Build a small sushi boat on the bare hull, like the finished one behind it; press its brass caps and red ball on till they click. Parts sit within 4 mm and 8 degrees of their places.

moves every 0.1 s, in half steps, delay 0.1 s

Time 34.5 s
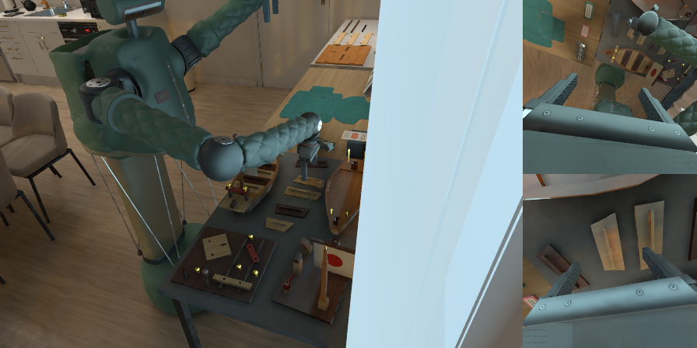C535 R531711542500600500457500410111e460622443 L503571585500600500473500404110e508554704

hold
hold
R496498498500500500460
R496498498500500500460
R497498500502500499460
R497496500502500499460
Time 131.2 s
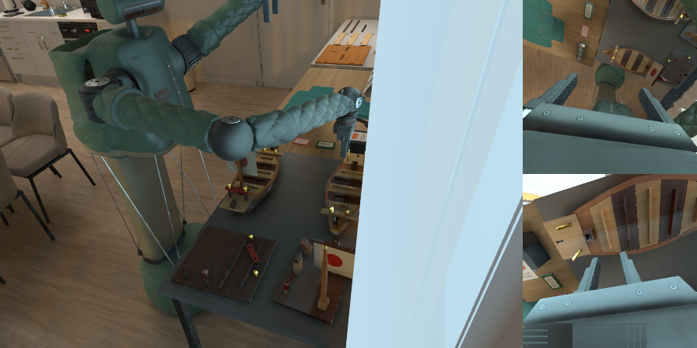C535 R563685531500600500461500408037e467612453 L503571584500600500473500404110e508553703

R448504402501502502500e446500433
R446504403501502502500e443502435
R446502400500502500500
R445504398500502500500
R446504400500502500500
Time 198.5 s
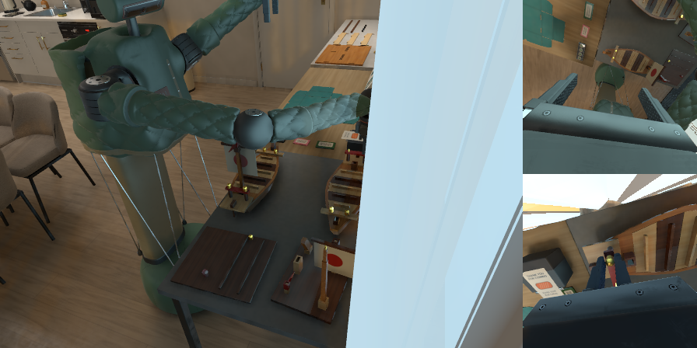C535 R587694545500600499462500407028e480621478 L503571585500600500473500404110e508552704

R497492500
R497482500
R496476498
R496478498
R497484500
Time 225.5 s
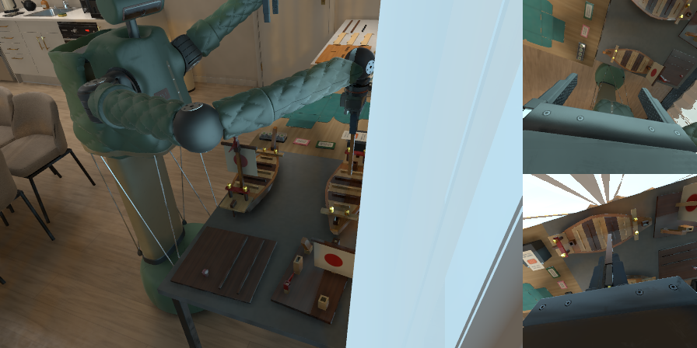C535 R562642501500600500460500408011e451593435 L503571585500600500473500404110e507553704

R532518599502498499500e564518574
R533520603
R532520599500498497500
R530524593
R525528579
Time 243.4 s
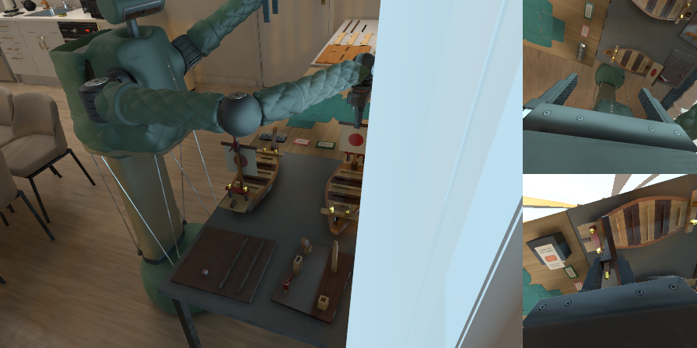C535 R575659538499600499461499408027e473601463 L503571585500600500473500404110e508553704

hold
R497496500500500500513
hold
hold
hold
R497488500
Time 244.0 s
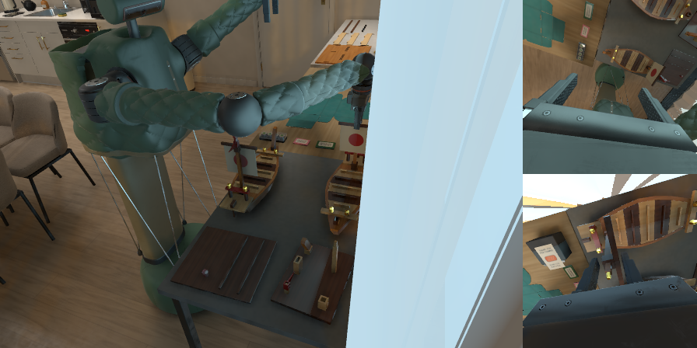C535 R575659538499600499461499408040e473601463 L503571585500600500473500404110e508553704

R497476500
R496454498
R496434498
R491430492500502500491
R483444478
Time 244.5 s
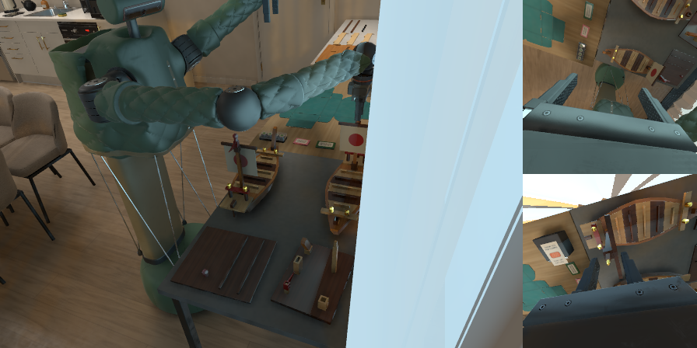C535 R575649538499600499461499408040e473597464 L503571585500600500473500404110e508553704

R472470456500510500500
R459498433500524500500e471502452
R451518419500534500500e461508439
R449528416500536500500
R449534420500536500500
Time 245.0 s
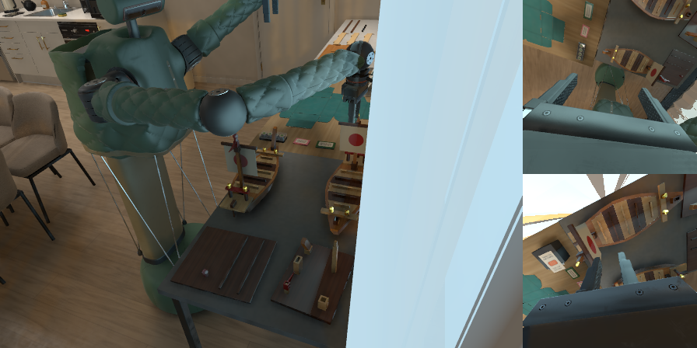C535 R566646523499600499444499417031e464593451 L503571584500600500473500404110e508553703

R451532426500538500500
R454532430500540500500
R455532428500538500500
R455532428500538500500
R454534427500540500500
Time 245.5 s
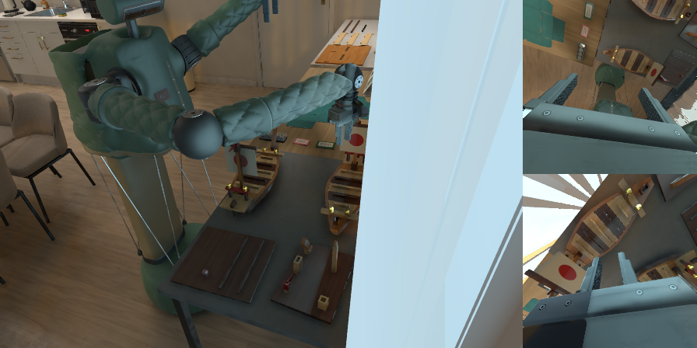C535 R554656503499600500419499442031e451597434 L503571585500600500473500404110e507553704

R457532430500538500500
R455532428500538500500e455514461
R454530430500538500500e458514464
R454530430498538501500
R455532428500538500500
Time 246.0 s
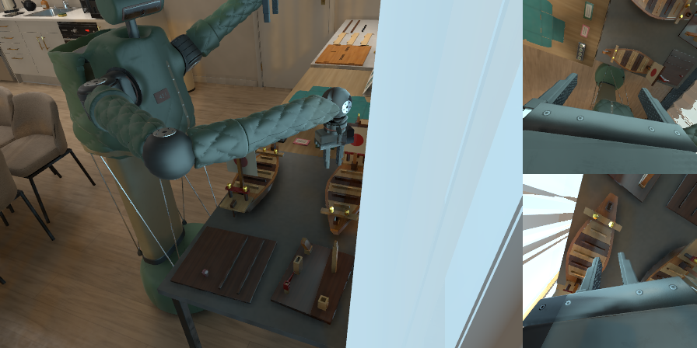C535 R542665484499600500403499475031e435601420 L503571585500600500473500404110e507553704

R455534428500538500500
R454532427500538500500
R455532428499540498500
R455532428499538498500
R453534428500538500500e451516475
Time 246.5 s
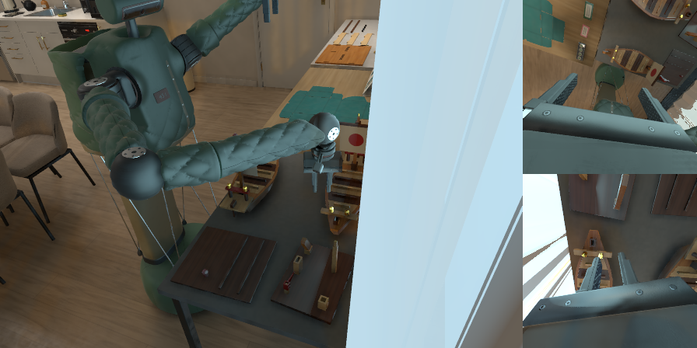C535 R531675464500600500401500511031e419606410 L503571584500600500473500404110e508553704

R453536425500536500500
R453538425500536500500
R455540431500532500500
R462544441498524501500
R475536461500514500500
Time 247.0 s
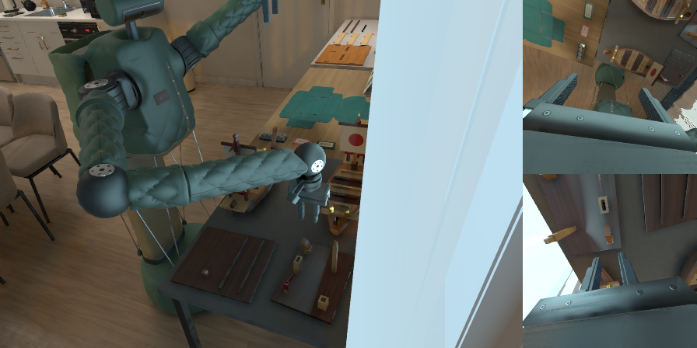C535 R519686445500600500409500542031e403610402 L503571584500600500473500404110e507554704

R487526482500506500500
R494516492
hold
hold
hold
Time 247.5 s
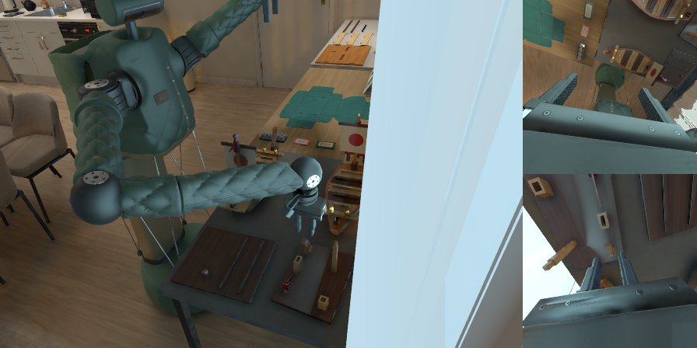C535 R517692440499600500411499546031e399614401 L503571584500600500473500404110e507554704

hold
hold
R499496506
hold
hold
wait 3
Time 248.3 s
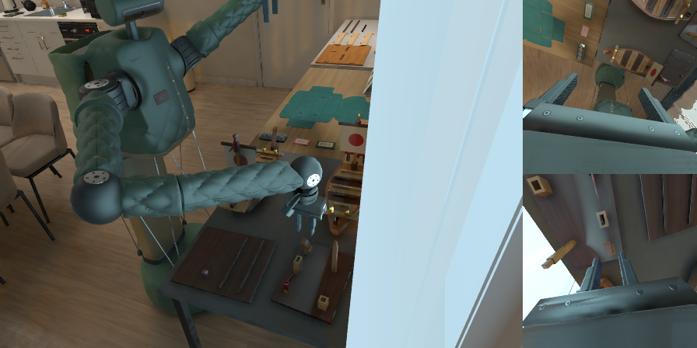C535 R517692441499600500411499546031e399613401 L503571584500600500473500404110e507554704

hold
R498498501
hold
R498502501
R500512503
R501524502499500498500
R501536502
R498544501
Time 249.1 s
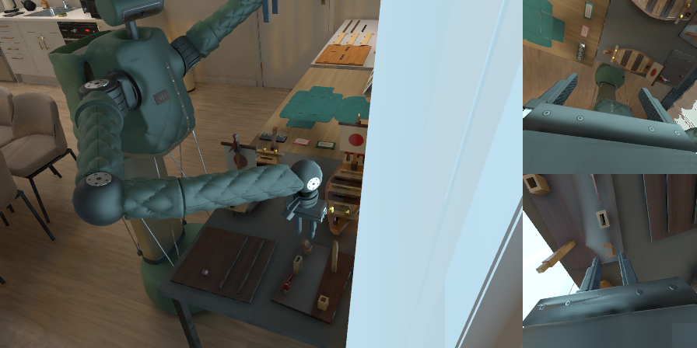C535 R517696441500600500411500546031e399615401 L503571584500600500473500404110e507554704

R498544501
R498540501
R497528502
R497514502
hold
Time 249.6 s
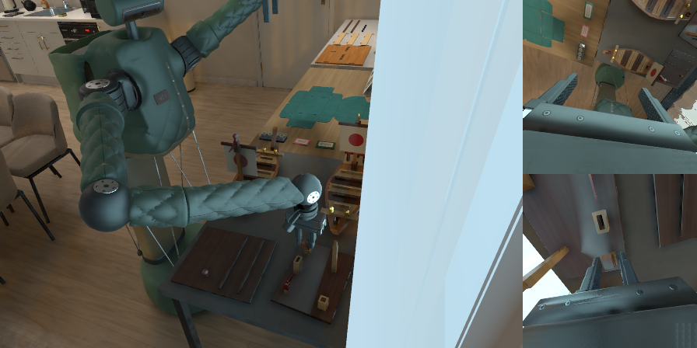C535 R517707441500600499411500546031e401620401 L503571584500600500473500404110e507554704

hold
R498496501502500499469
hold
hold
hold
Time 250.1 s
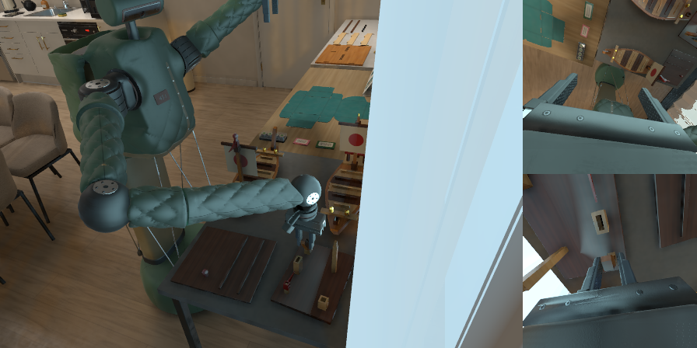C535 R517707441500600500411500546017e400620401 L503571584500600500473500404110e507554704

hold
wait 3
R498486501
R501470502
R508448507e516480505
R517434515497498500500
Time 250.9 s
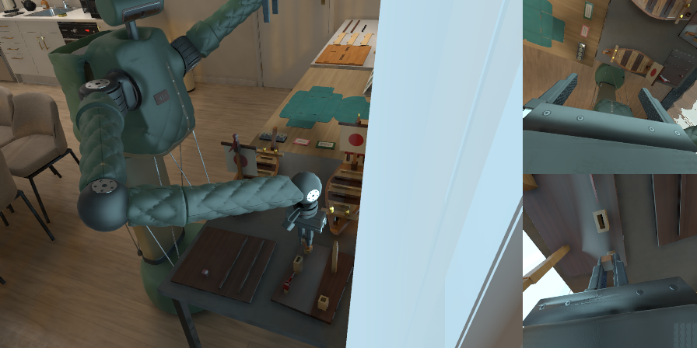C535 R517704441500600500411500546013e400619401 L503571584500600500473500404110e507554704

R540428533496494501500
R561438547497492502500
R577446555497492502500
R578458556496494501500
R568474549496494501500e585492546
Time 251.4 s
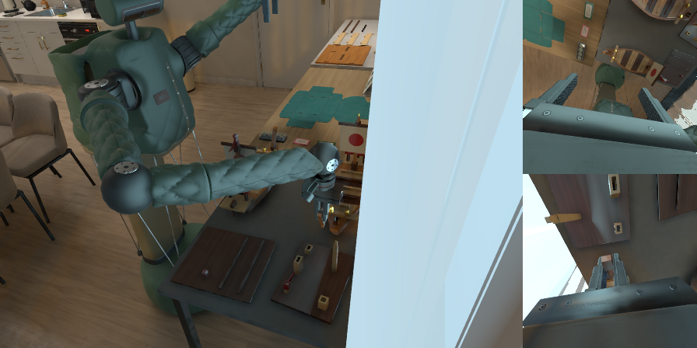C535 R532688451499600497409500541013e414613407 L503571584500600500473500404110e507554704

R552488538496494501500e572498541
R532500526e551506531
R511512512e527510519
R502508503e518514511
Re514514509
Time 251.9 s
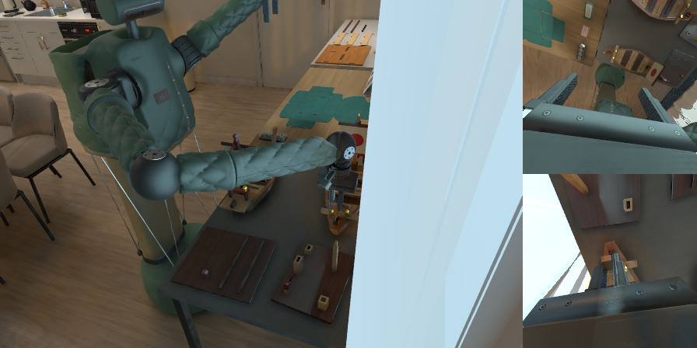C535 R543688459498600495408500538013e427611414 L503571585500600500473500404110e507554704

hold
hold
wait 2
R496498498
hold
hold
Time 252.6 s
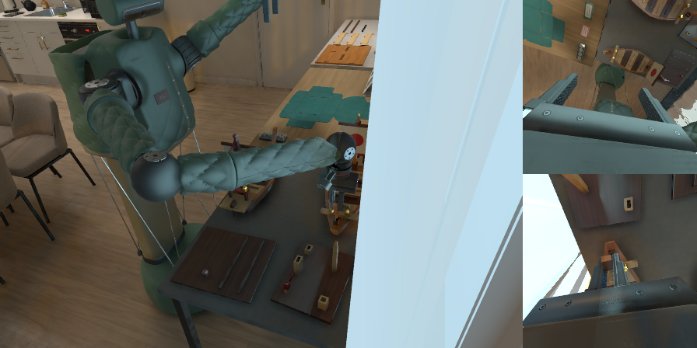C535 R543688459498600495408500538013e427612414 L503571585500600500473500404110e507554704

R497496500
hold
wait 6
R497502500504498499500
R498508501506498498500
R498512501
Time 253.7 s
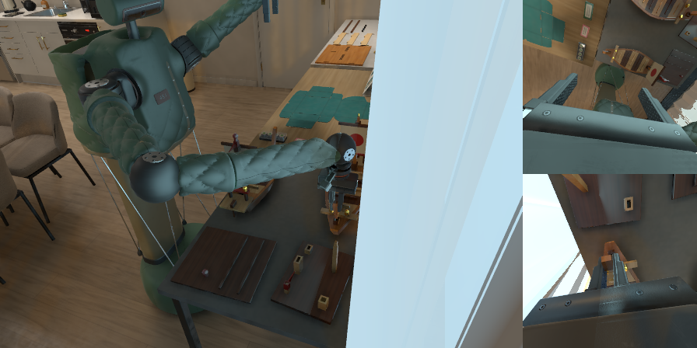C535 R543688459499600497407500538013e427612414 L503571584500600500473500404110e507554704

R498512501502500499500
R497514500
R497516500
R497518500
R497514500
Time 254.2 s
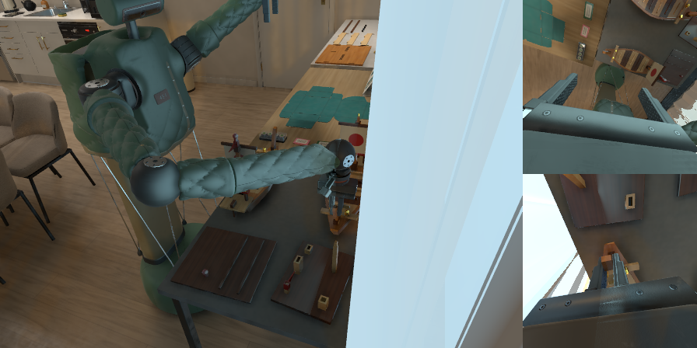C535 R543693459499600498407500538013e427615414 L503571584500600500473500404110e507554704

hold
hold
hold
R497496500500500500513
hold
hold
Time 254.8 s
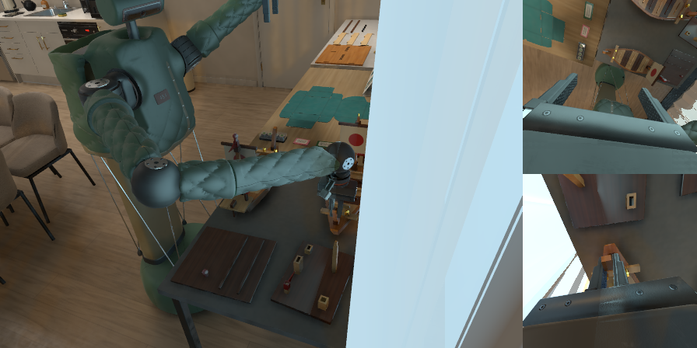C535 R543694459499600498407500538013e427616414 L503571584500600500473500404110e507554704

hold
R498498501
hold
R497490500
R497478500
R497458500500500500508
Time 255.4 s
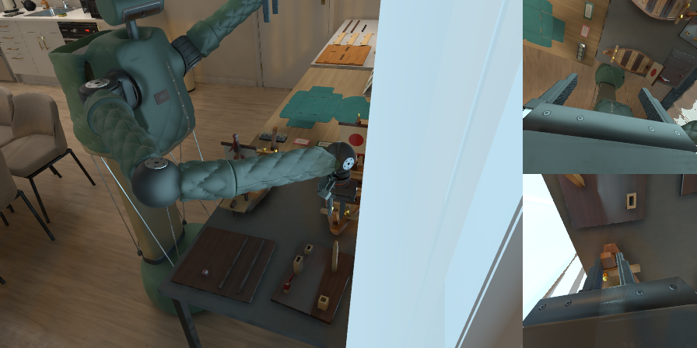C535 R543694459499600498407500538026e427616414 L503571584500600500473500404110e507554704

R497438500
R491436492e500474500 Le507504490
R476452475
R459476453500502500500
R443500435502504499500
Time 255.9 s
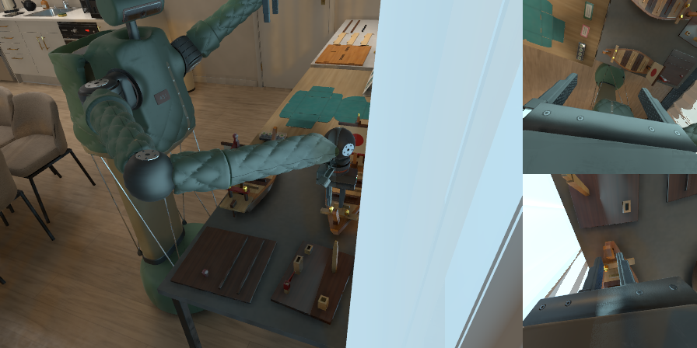C535 R541681457499600498407500538026e423609412 L503571585500600500473500404110e507554704

R435516424502504499500
R433526423
R435530424500504500500e438516474
R433532425e439514476
R434530427500504500500e441514479
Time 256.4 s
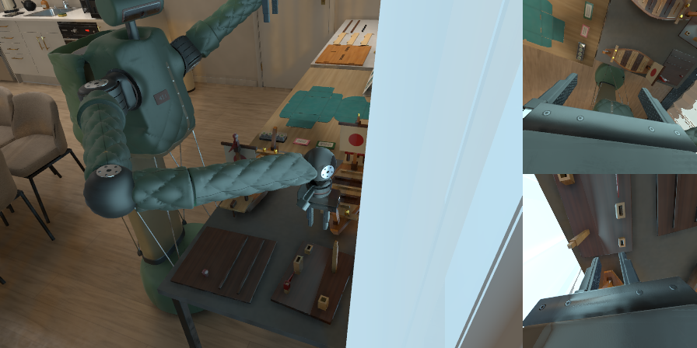C535 R524686437500600499409501541034e404612402 L503571584500600500473500404110e507554704

R433532425503504500500
R436532426503504500500
R439534430500504500500
R446538438
R456536453500502500500
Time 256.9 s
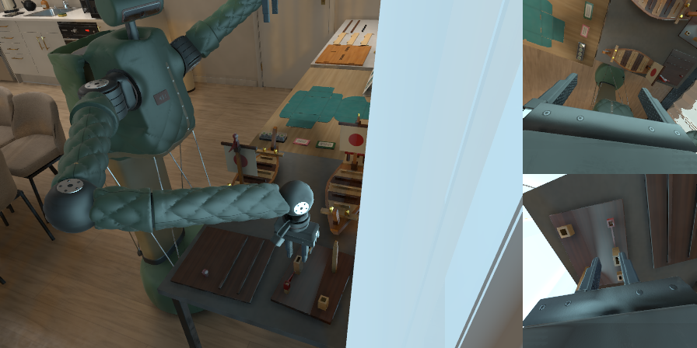C535 R507696417500600500410500544034e384615397 L503571584500600500473500404110e507554704

R471530469
R483524485500502500500
R495512496
R498504501
hold
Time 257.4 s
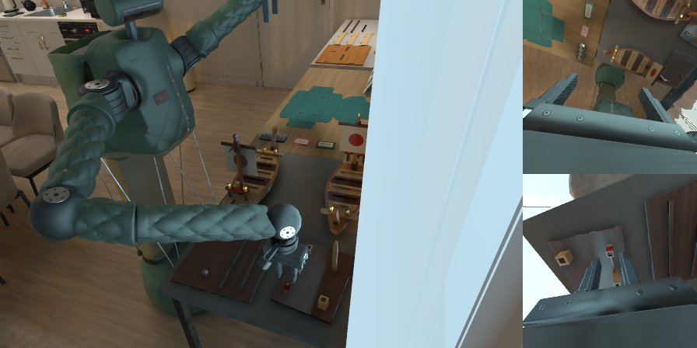C535 R500704409500600500411500545034e377619395 L503571584500600500473500404110e507554704

hold
hold
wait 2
R501496504
hold
hold
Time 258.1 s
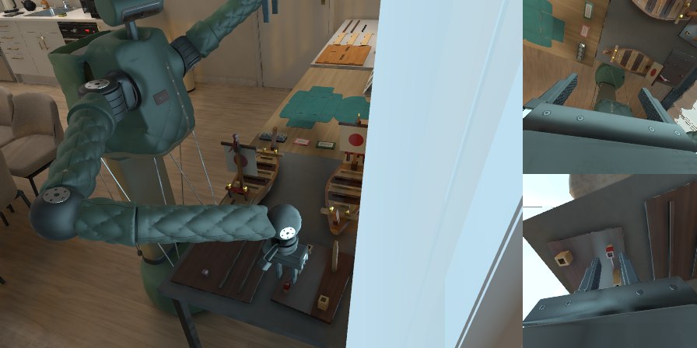C535 R500704409500600500411500545034e378619395 L503571584500600500473500404110e507554704

R498496504
hold
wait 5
R500506503e518502504
R500520503499502498500e521506504
R500532503
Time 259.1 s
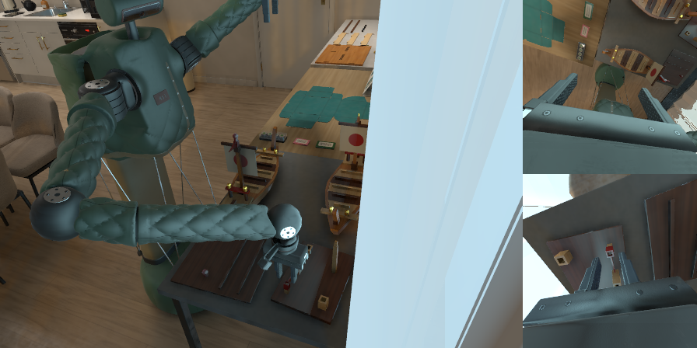C535 R500705409500600500411500545034e378619395 L503571584500600500473500404110e507554704

R497538502498502501500
R498526501
R500518503
R498506504
hold
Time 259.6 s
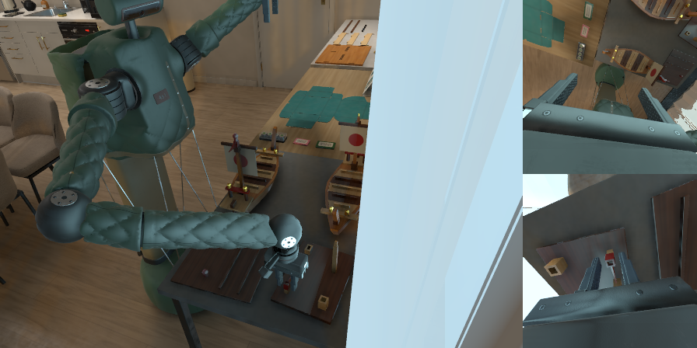C535 R501714409500600500411500547034e380621396 L503571584500600500473500404110e507553704

hold
R500496503500500500467
hold
hold
hold
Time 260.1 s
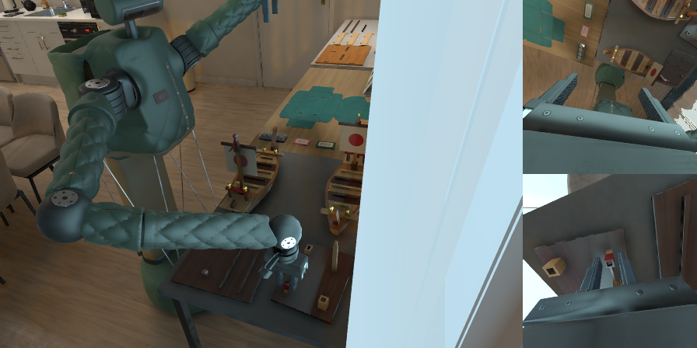C535 R500714409500600500411500546019e380621396 L503571584500600500473500404110e507553704

hold
hold
R498484501
R500470503
R503450510
R509436521
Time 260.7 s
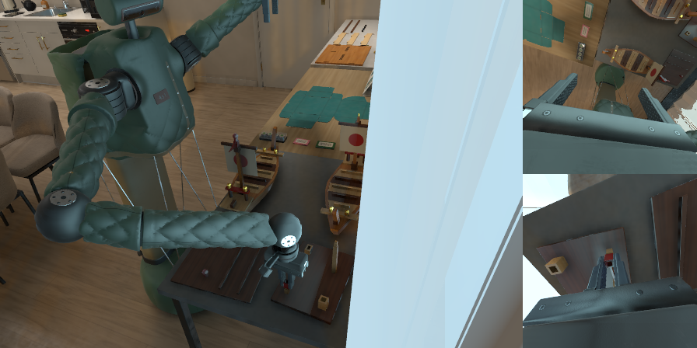C535 R501711409500600500411500546015e379621396 L503571584500600500473500404110e507553704

R523430543e534478505
R537432568502500499500e553478510 Le507508492
R545440582
R548446586502498499500
R548456589
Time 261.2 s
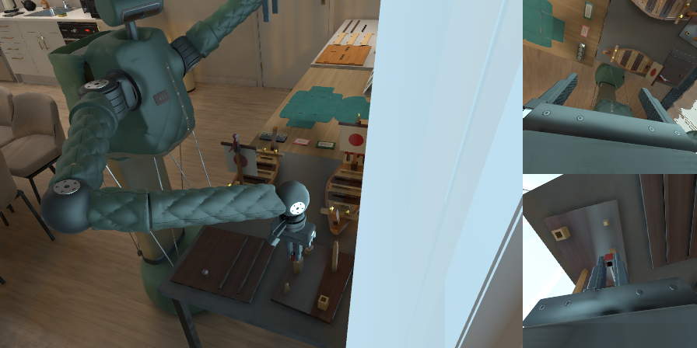C535 R508694422501600500411501547015e386614397 L503570584500600500473500404110e507554704

R548454586500498500500
R548454589502498499500e579486525 Le507504492
R547454588502498499500e576484527
R549452591502498499500e583484533
R548454589502498499500
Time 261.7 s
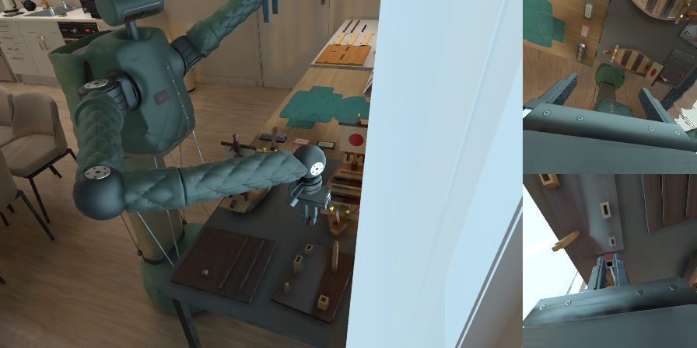C535 R522683446501600501411501545015e403610402 L503571584500600500473500404110e507554704

R549454588502496499500
R548454589
R549454591502498499500
R548456589502498499500e578484546
R547456588502498499500
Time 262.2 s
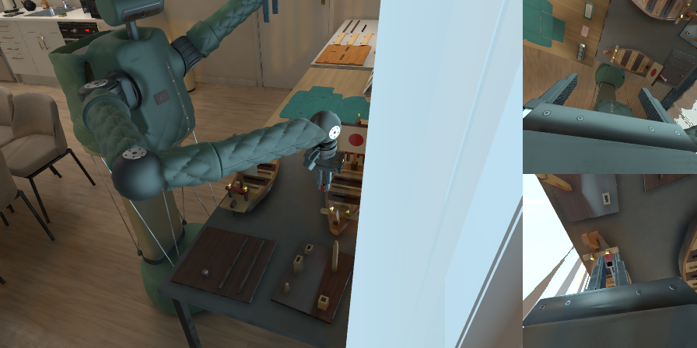C535 R535672470501600502410500543015e422606411 L503571584500600500473500404110e507554704

R547452588502498499500
R547454588502498499500
R547456585502498499500
R547456585502498499500
R547454585502498499500e575484569
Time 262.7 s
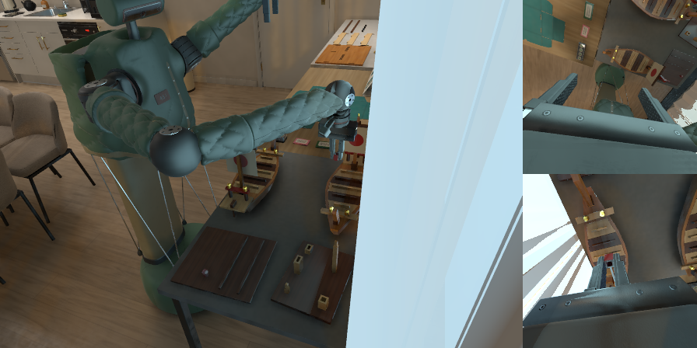C535 R549660494502600504409500541015e440601424 L503571585500600500473500404110e507554704

R547456585502498499500e568482569
R545454586500498497500
R545456586500498497500
R547454585502498499500
R546458583502498499500
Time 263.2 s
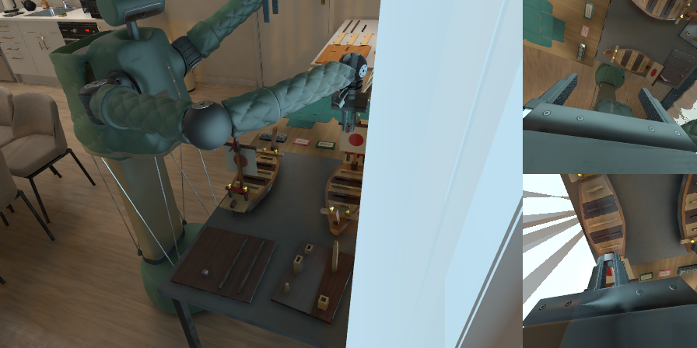C535 R563649517502600504408501539015e457595442 L503571585500600500473500404110e507554704

R542462581502498499500
R537474572
R530486560
R518500537
R508506517
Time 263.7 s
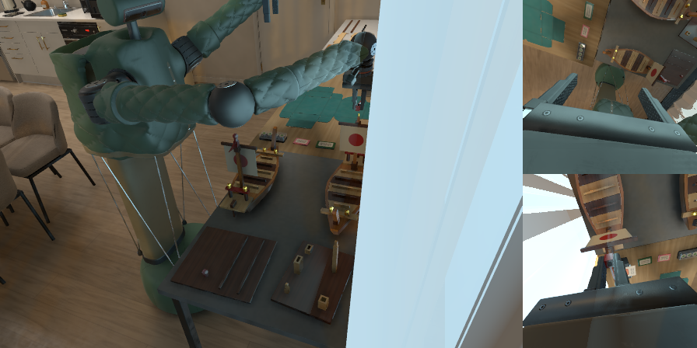C535 R575641538502600505408500538015e470591461 L503571585500600500473500404110e507554704

R500506503
hold
hold
hold
hold
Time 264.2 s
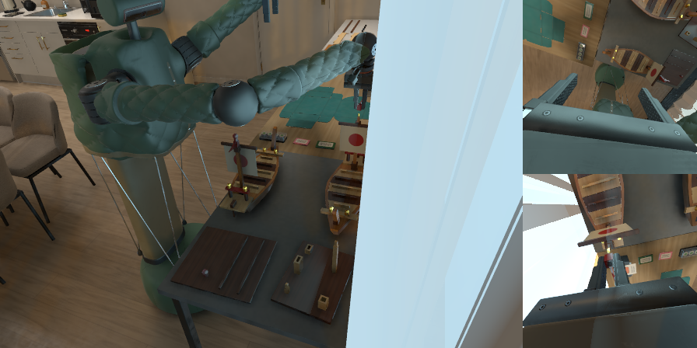C535 R576643540503600505408500538015e471592463 L503571584500600500473500404110e507553703

hold
R496498495
R495498494
hold
hold
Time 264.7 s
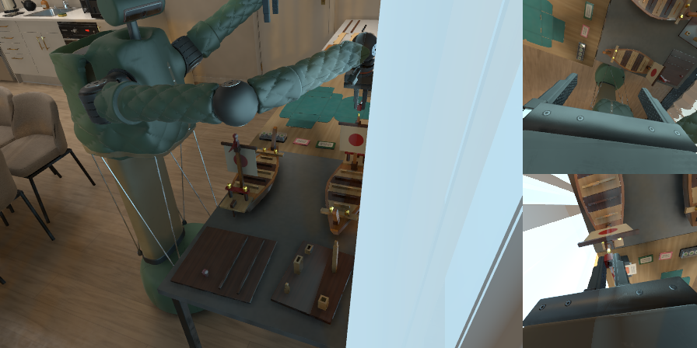C535 R576643540503600505408500538015e471592462 L503571585500600500473500404110e507554704

hold
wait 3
R496496498
hold
hold
R496502498
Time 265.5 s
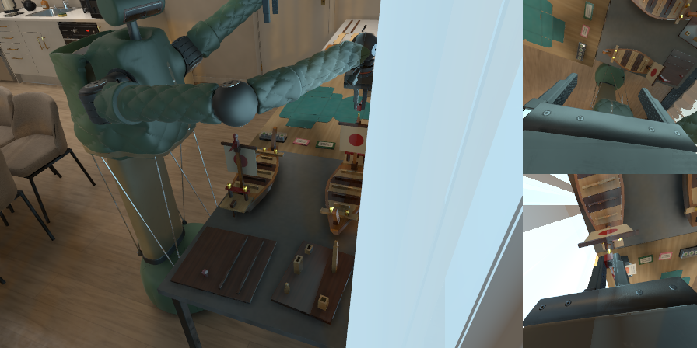C535 R576643540503600505408500538015e471592462 L503571585500600500473500404110e507554704

R496508495502498499500
R496512495
R498512497
R497512500
R496514501
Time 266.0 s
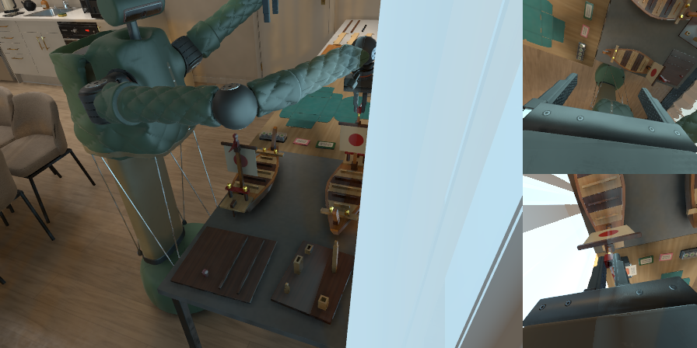C535 R576646539503600506407500537015e471594461 L503571585500600500473500404110e507554704

R496522501
R497530500
R497528500
R497520500
R497506500
